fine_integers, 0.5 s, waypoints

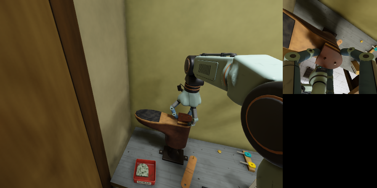R 490 -77 280, 0 1 -100, -43 -90 -1, 60, tips 0 -37 142, 33 20 142, -33 20 142. Base. Head -9 29. Camera 65 196 668, 86 -14 -49, -16 -99 0
48975,-7717,28033,-30509,6962,5,6037,0,-3700,14239,3325,2001,14216,-3331,1979,14224,0,0,0,-1583,5085

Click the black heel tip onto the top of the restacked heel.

48282,-7714,31498,-30485,6951,-393,6198,0,-3838,14105,3433,2004,14298,-3444,1980,14305,-1,0,0,-1577,5079
